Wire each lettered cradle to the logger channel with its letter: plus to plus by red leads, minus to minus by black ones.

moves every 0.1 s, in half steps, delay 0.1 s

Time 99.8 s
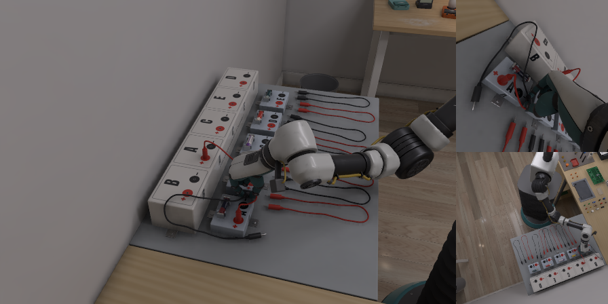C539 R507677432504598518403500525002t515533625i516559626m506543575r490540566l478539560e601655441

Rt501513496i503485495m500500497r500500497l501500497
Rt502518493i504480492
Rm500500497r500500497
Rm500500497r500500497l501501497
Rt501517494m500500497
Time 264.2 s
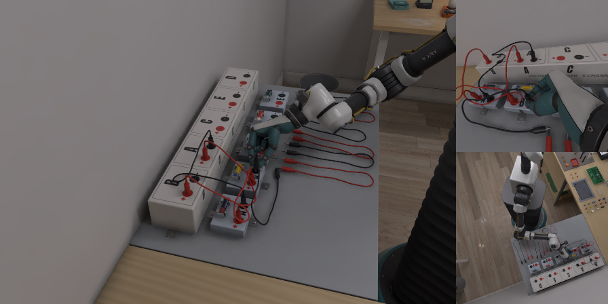C539 R515674457476568431406500533000t516537624i516558626m506545563r490543556l478542551e615654529

R502504499500506500500
R506504495500528500500
R508502494500538500500
R506500495
R502500499500494500500
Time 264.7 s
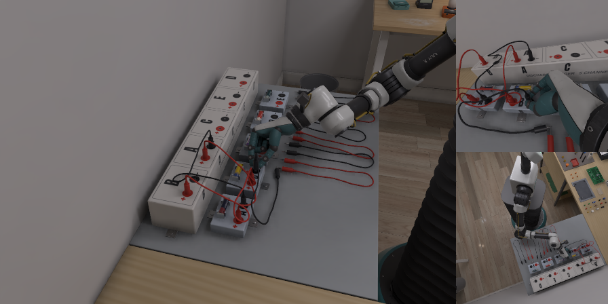C539 R515675457466568436412500547000t516537624i516558626m506545563r490543556l478542551e619660522

R498500501500488500500
R503502500500508500500
R506502495500522500500
hold
R502500496
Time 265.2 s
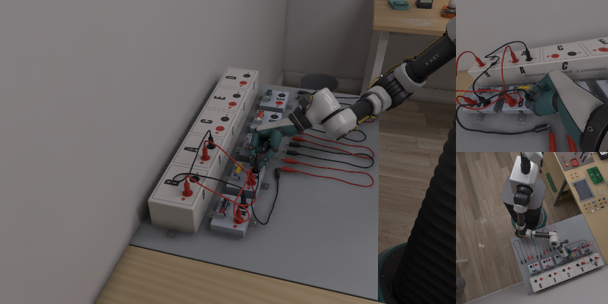C539 R515675457462568437414500551000t516537624i516558626m506545563r490543556l478542551e620661520

hold
hold
hold
Rt500512496i502487496
Rt500499500i500499500
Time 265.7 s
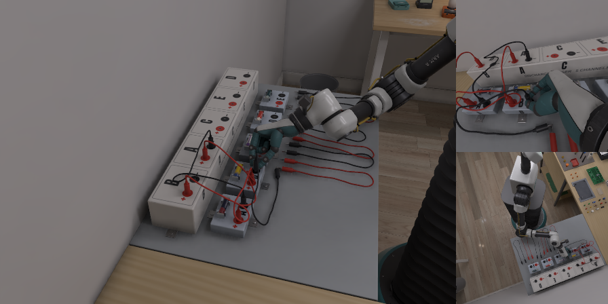C539 R515675457462568437414500551000t516537624i516559626m506545563r490543556l478542551e620661520

R502502499t500498500i500502500
Rt500496500i500504500
Rt499492500i499508499m500500502r500499502l500499501
Rt499492500m500498506r500497503l500499504
Rt499495500i499504499m500499504r500498506l500499503
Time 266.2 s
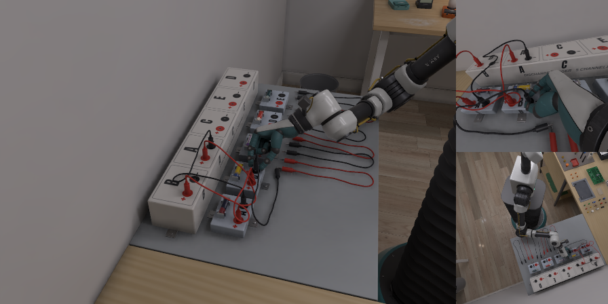C539 R515676457463568437414500551011t515529624i515566626m506545565r490541558l478541553e620661520

Rt500499500m500499507r500499504l501498504
Ri500499500m500500505l501499504
R502494499m500500505r500500502l501499504
R502492499r500500502
R502490499m500500502r500500502
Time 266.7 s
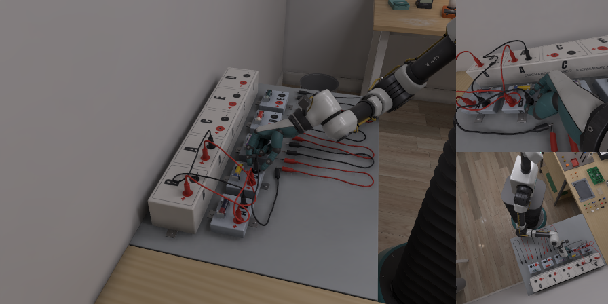C539 R515675457463568437414500551012t515528624i515567626m506544573r490540563l479539558e620661520

R500480497i500499500r500500502l500500501
R499466496r500500502
R499466496m500500501r500500502
R500480497
hold
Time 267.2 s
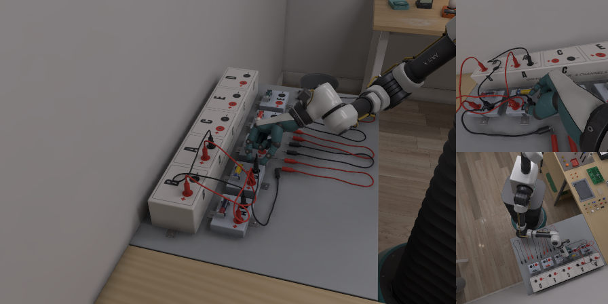C539 R515670457463568437414500551011t515528624i515566626m506543574r490540566l478539559e617660520

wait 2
Rt500505500i500494500
R503498500
Ri501494500
Rt500504500i501494500
Rt500504500i501494500
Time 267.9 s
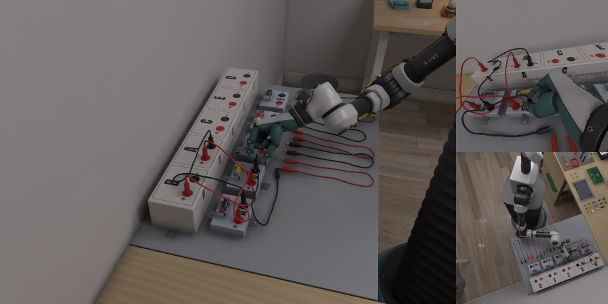C539 R515670457463568437414500551003t515533624i516559626m506543574r490540566l478539559e617660520

Rt500504500i501494500
Rt500505500i500496500
Rt500505498i501493497
Rt500507497i501492496m500500498r500500498l501500498
Rt500509497i501489496m500500497r500500497
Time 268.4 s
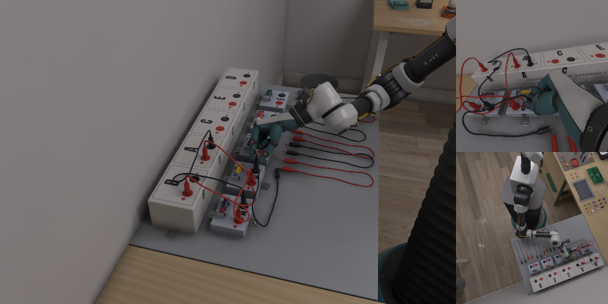C539 R515670457463568437414500551000t515536625i516555626m506543574r490540566l478539559e617660521

Ri502490497l501500497
Rt501511497i502489497m500500497r500500497
Rt501512497i502488496m500500497r500500497l500500498
Rt501513496i502487495m500500497l500500498
Rt501514496i502486495m500500497r500500497l500501498
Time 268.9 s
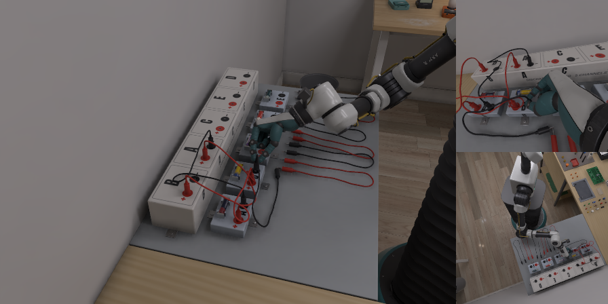C539 R515670457463568437414500551000t515537625i517553626m506543568r490540560l479540554e617660521

Rt501515495i502485494m500500497l501501498
R502500499i502484494m500500497r500501497l501501498
R502504499t501517494i503483493m500500497l500501498
R502510499500496500500t502518493i504482492m500501498
R501516502502490499500t502520493i504480492r499501499
R500522503500482497500t502521492i504480491r499502499
R500526503500476497500i504479490r500501500
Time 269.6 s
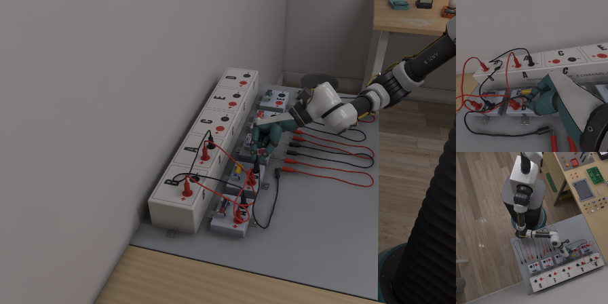C539 R515670457465568435412499547000t516537625i516553626m506544564r490541557l478541552e616658524

R500530503500490497500t501523491i504477490
R504530499502518496500t501524490i504477489
R508526497502528496500t501525489i504475488
R505518494502518496500t501526489i504474487
Rt501527488i504472486
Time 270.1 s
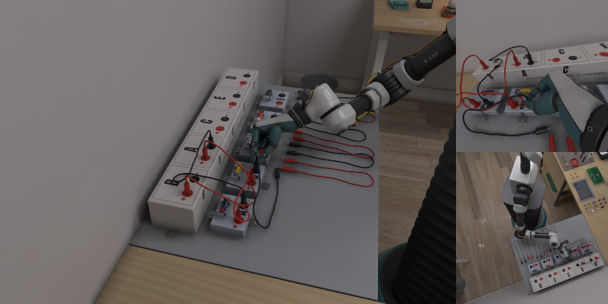C539 R515672457462567436414499550000t517538624i517553626m506544564r490542557l478541552e618660521

hold
Rt502528487i505470484r500501499
R503518498
R502508499t501520491i503480490m500500502r500500501l500500501
R503496500t499503498i500499497m500500506r499500504l501499504
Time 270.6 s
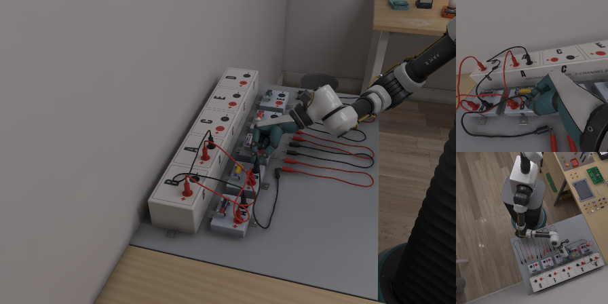C539 R515672457462568437414499551000t517538624i517553626m506544565r490543557l478541552e618660521

R507494507t498490500i498512499m500499509r500498508l501497505
R512490513t499486501i498516500l500499506
R520484528t500485502m500499504
R525476539t500494501i499506501m500500502r500500502l500500502
R524470537m500500501r500500501
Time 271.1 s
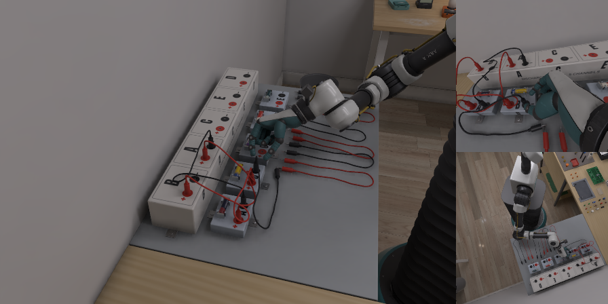C539 R519669464463569437414500551014t515526625i515567625m506543574r490541565l478539559e618653533

R518466529
R516466526
R514472517
R509482506
hold
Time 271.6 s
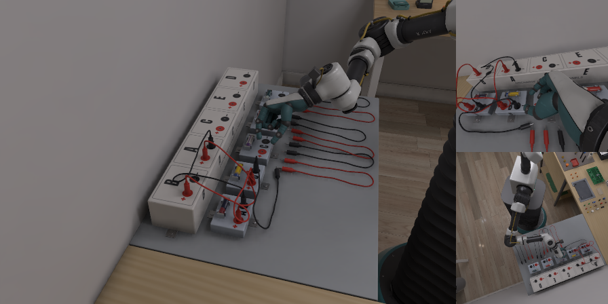C539 R522662469463568437414500551013t515527625i515567626m506543574r490541566l479539559e611628551

hold
hold
hold
hold
R502498496509500499500
R503498493516496496500
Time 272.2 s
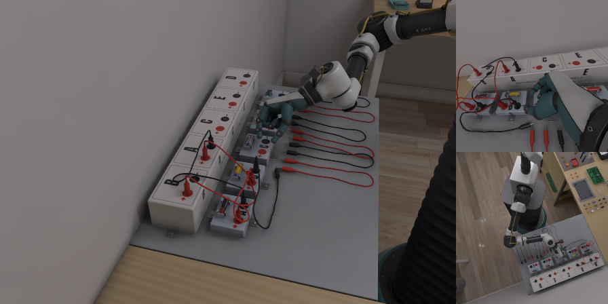C539 R522663469464571440414499551013t515527625i515567626m506543574r490541566l479539559e611630550

R503496488529492492500
R504496485537490490500
R506498478545488487500
R507498475551488485500
R507498475556486485500
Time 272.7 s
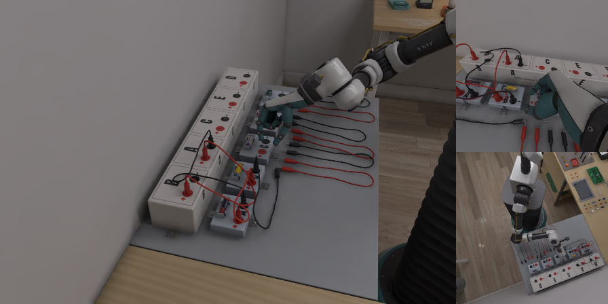C539 R524663466477592467409492541013t515527625i515567626m506543574r490541566l479539559e611653527

R507500475558484485500
R509502474560484484500
R509504474562484483500
R509504474564484483500
R510508476564484483500
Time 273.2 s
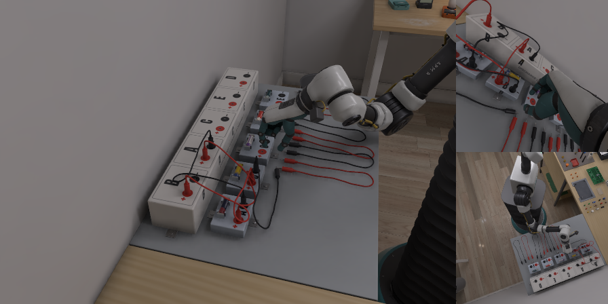C539 R526665462492599512403489524013t515527625i515567626m506543574r490541566l479539559e610663486

R511512475562484483500
R512518476562482483500
R511526475563482484500
R511536477558484485500
R508542484543488488500
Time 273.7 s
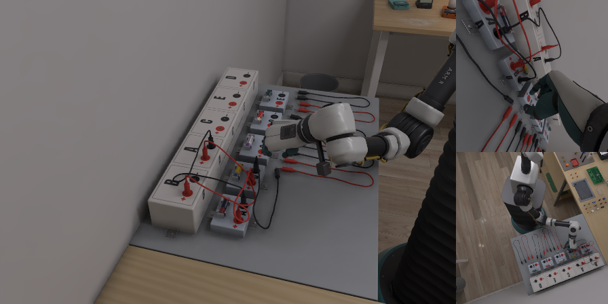C539 R528671457501579561400497505013t515527625i515567626m506543574r490541566l479539559e615662465

R506542491527492493500
R503530498513496498500
R503518500
R503506500
hold
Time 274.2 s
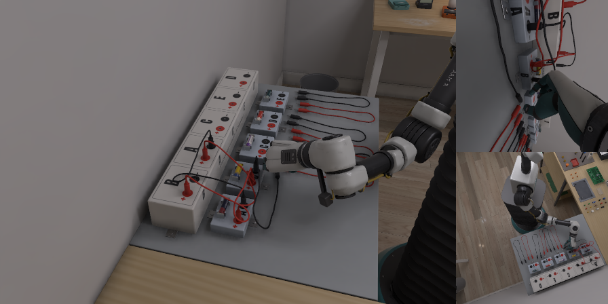C539 R529678456501570571400500501013t515527625i515567626m506543574r490541566l479539559e617662463

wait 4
R503494500
hold
hold
hold
R503508500500502500500
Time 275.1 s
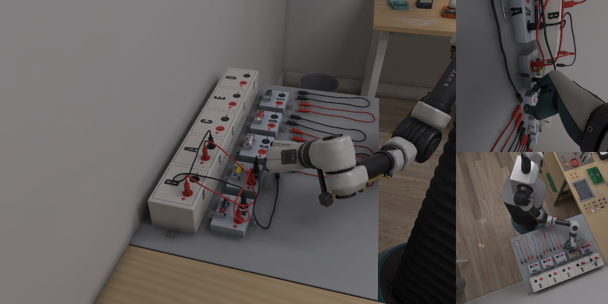C539 R529678456501571571400500501013t515527625i515567626m506543574r490541566l479539559e617662463

R504520502
R504524502
R504520502
R503518500
R503516500
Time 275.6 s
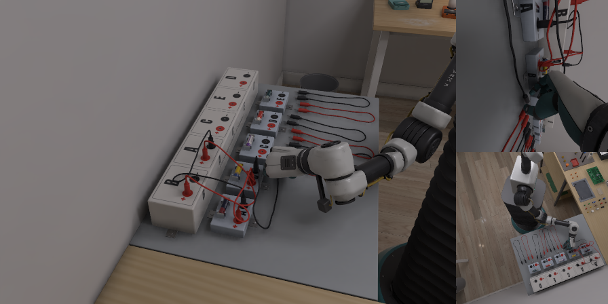C539 R529684457501570571400500502013t515527625i515567626m506543574r490541566l479539559e618663464

hold
R504502499
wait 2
R503502500t501506500i501494500
hold
R503504500t501506500i501494500
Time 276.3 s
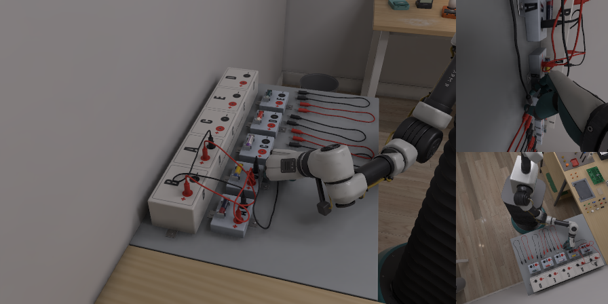C539 R529684457501570571400499502011t514529625i515566626m506543574r490541566l479539559e618663464

Rt501506500i501492500
Ri501492499
R506504501t501506500i501490499
Rt501506500i502489499
Rt501506500
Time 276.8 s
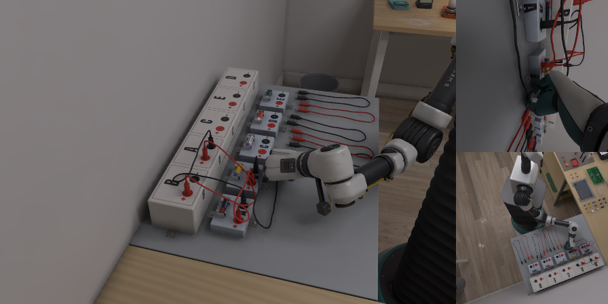C539 R529684457501570571400499502001t514536625i515562627m506543574r490541566l479539559e618663464

Rt501505498i502491497
Rt502512495i503485494m500500497r500500498l500501498
Rt503518492i504479491r500500497l501500497
Rt502518493i504478491m500500497l501501497
Rm500500497r500500497l501501497
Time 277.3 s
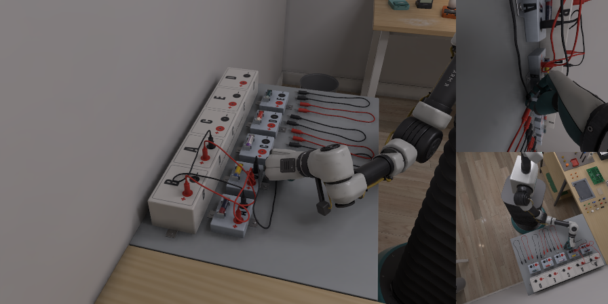C539 R529684457501570571400499502000t515538624i515560627m506544572r490541563l479539557e618663464

Rm500500497r500500497
Rm500500497l500500498
Rm500500497r500500497l500500498
hold
R507500500m500500497r500501497l500501498
R507490500
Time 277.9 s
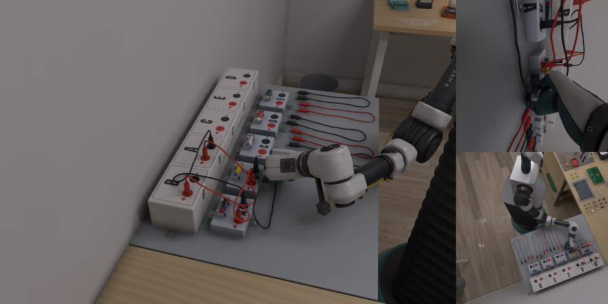C539 R529684457501570571400499502000t515538624i515560626m507544567r491541558l479540553e618663464

R503472498496500498500m500500497l500501498
R498448497490500500500t501515495i503481494m500500497r499501499
R488426494478502501500t500510497i502487496r499501499l500501499
R481408491467502502500t500508498i502488497m500501498
R472400485454500501500t501509497i502489496m500501500r500501499
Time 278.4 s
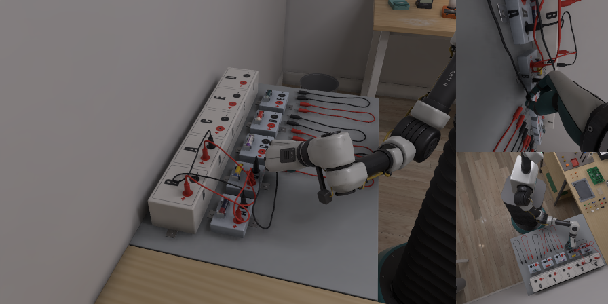C539 R527671455501580560400500503000t515537625i516559627m507544563r490542557l478542551e613660464

R467404482446500500500t501510497r500501500
R464416481440500502500t501512496
R464436481437500501500t501511496i501490497
R464454481435500502500
R462466481435500502500t501512496i502488496
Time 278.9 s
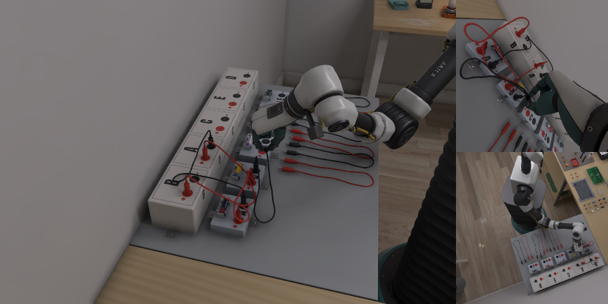C539 R518655449501599517400500502001t515537625i516559626m507545563r490543557l478542551e598652473

R463474480435500502500t501513496i502486495
R463480480435500502500t502515495i503484494r500500499
R464482481435500502500t502517494i503483494m500500499
R463482480435500502500t502519493i503482493
R456488477437500501500t502520493i503481493
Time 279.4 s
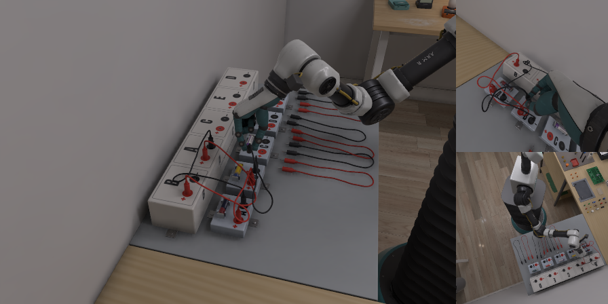C539 R507649442499592461400500502000t515536625i516558626m507545563r490543556l478542551e592648495

R446496473437500501500
R432510470450500502500t502519493
R421524468470502502500
R422530470
R433528482497502502500
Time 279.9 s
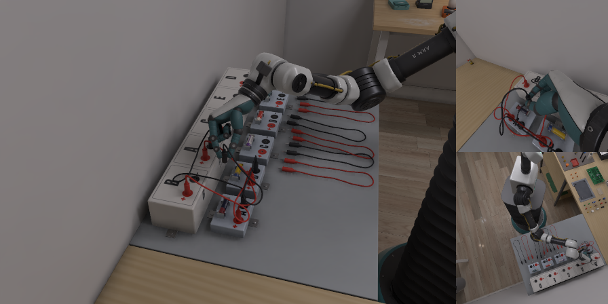C539 R488651433499569427400500502000t515537624i516559626m507545563r490543556l478542551e587643492

R446520497
R459512512
R472506515t502513496i503485495
R482502513t501509498i502489497
R490500507
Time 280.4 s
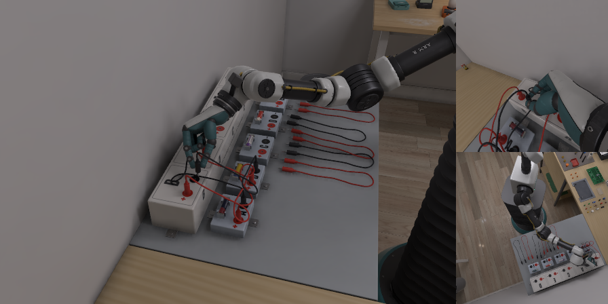C539 R478654434498569427400500503000t514536625i516559626m507545563r490543556l478542551e582636486

Rt501510497m500500501
Ri501488496
hold
hold
R499502498501498494500
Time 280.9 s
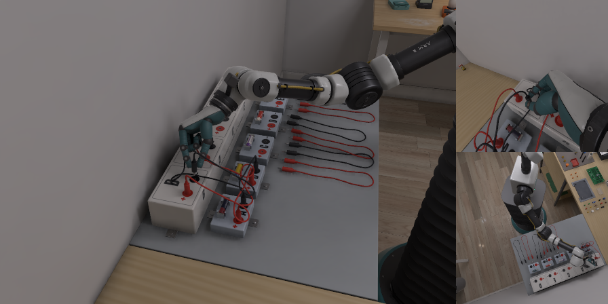C539 R477655435497569427400499503001t514536625i516558626m507545563r490543556l478542551e582635486

R498510497503496490500
R499508496
R503508498
R503504500
R504502502
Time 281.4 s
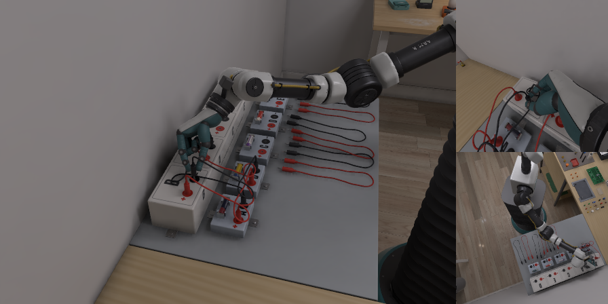C539 R476658434502570428400504501001t514536625i516558626m507545563r490543556l478542551e580632483

hold
R504498499
hold
hold
hold
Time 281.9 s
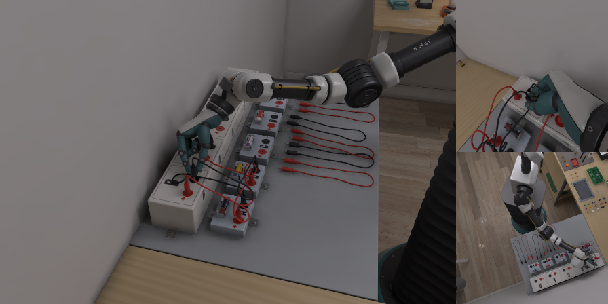C539 R476658434502570429400504501001t514536625i516558626m507545563r490543556l478542551e580632483

hold
R503500500498492501500t501513496i502487496r500500501l500500501
R500502500498482501500t502514495i503486495
R498502501500478500500t502517494i503483494
R500502500500480500500t502519493i503481492m500500499r500501499
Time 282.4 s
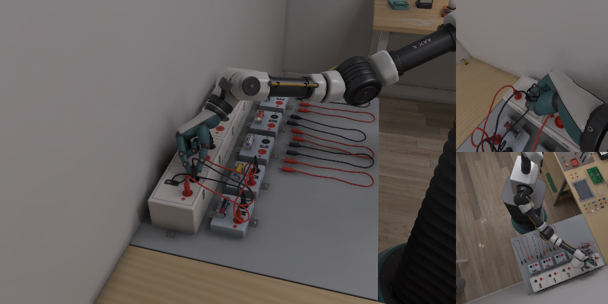C539 R476658434508570429400503491000t515536625i517558626m507545563r490543557l478542551e577625481

R504500499500496500500t502522492i503478491l500500499
R507500500500512500500t502524491i504476490
R510500500500520500500t502526490i504474489
R509500499500520500500t502527489i503473488
R506500498500506500500
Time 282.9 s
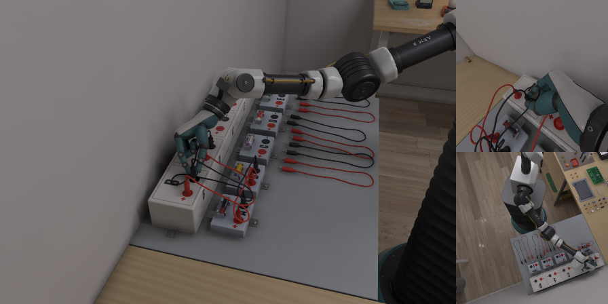C539 R476659435504569428400503498000t516537625i518558627m507545563r490543556l478542551e579630483

R503502498500492500500i503473487
R503502498500498500500
R506502498500510500500
R509502499500512500500
hold
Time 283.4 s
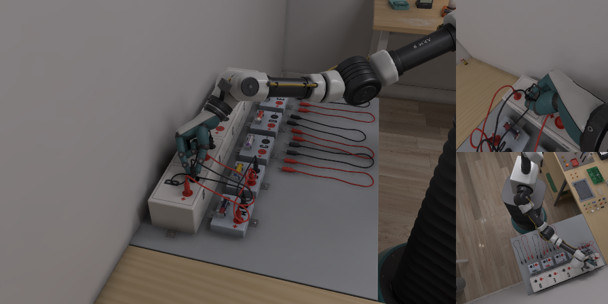C539 R476659434502569428400503500000t516536625i517557626m507545562r490543556l478542551e580632483

hold
hold
R504502499498490504500t503529487i505472486
R503502500497482507500i505471486
R501504502496478505500
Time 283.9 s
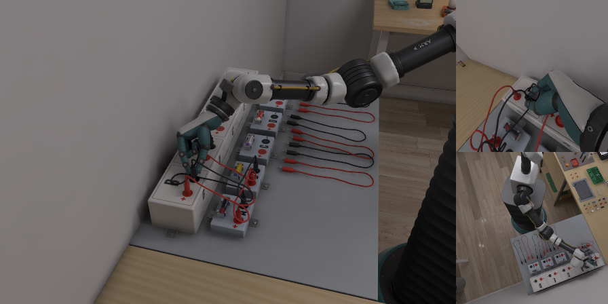C539 R476659435503569427400501497000t516536625i516557626m507545562r490543556l478542551e579630483

R502504499498480501500
R504502499500496500500
R509502499502512499500
R512502499502520499500
R512502499500520500500
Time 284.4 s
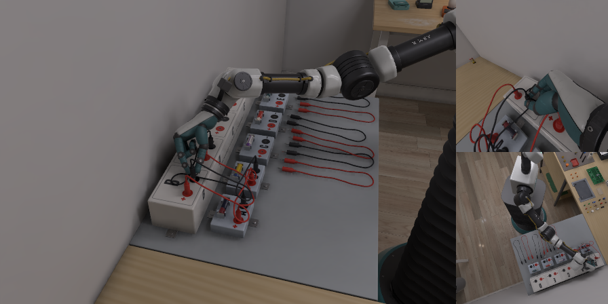C539 R476659435505568427400500493000t517537625i516557626m507545562r490543556l478542551e579630484

R506504498500506500500
R503504498500492500500
R504504499502498499500
R509504499502510499500
R509502499500512500500
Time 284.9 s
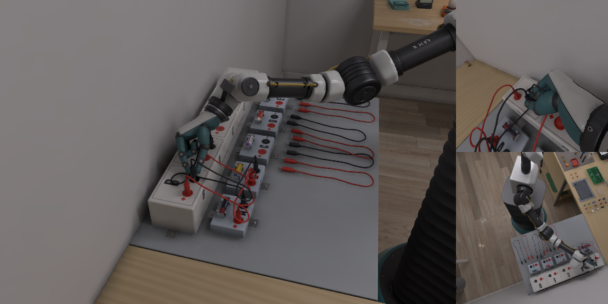C539 R476660435500568427400500499000t517537625i516557626m507545562r490543556l478542551e581633484

hold
hold
hold
Rt501526489i505474488m500500501r500499501l500500501
R504500499t500513495i503487494m500500503r500498503l501499503
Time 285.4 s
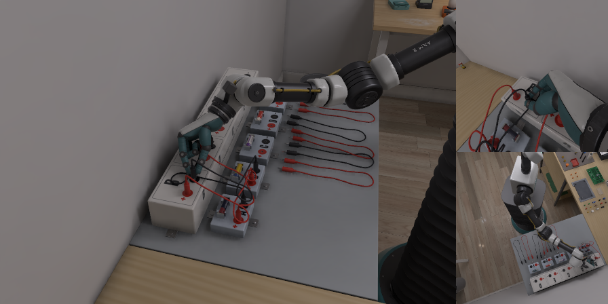C539 R476660435498568427400499502000t517536625i516557626m507545563r490543556l478542551e581635485

Rt499497499i500503499m499499508r500499505l501498507
R504498499t498492499i499508499r500498506l500498504
R504492499t498491500i498509500
R503486498500500500500t498492500m500500502r499499504l500500502
R505476496t499497500i499503500m500500502r499499505
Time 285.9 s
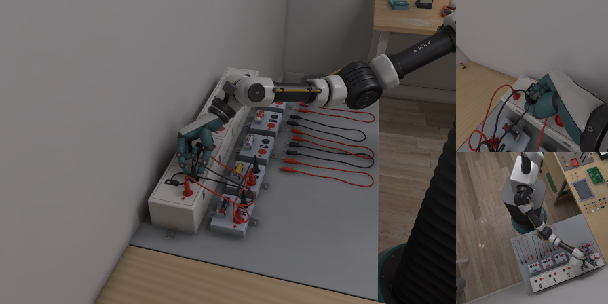C539 R476659435499568427400500501013t515527624i515566626m506544571r490541563l478540557e581634485

R505468494i499500500m500500502r500500504
R506474495t501501500i500499500m500500502l500500502
Rm500500502
Rl501500501
R503496500t500501500r500500499l501499501
Rm500500501
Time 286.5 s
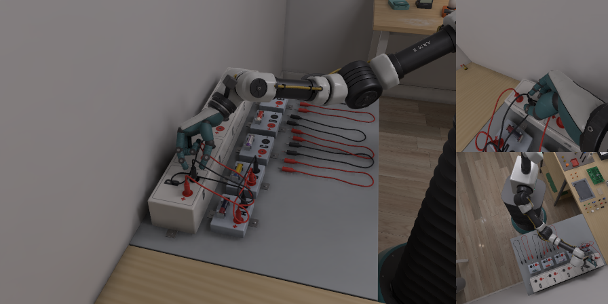C539 R476656434499568427400500501012t515528624i515566626m506544574r490540566l479539559e581634485

R503496500t500504500i501494500
R503498500t500504500
Rt500504500i500494500
Rt500504500i500494500
Rt500504500i500494500
Rt500504500i501494500
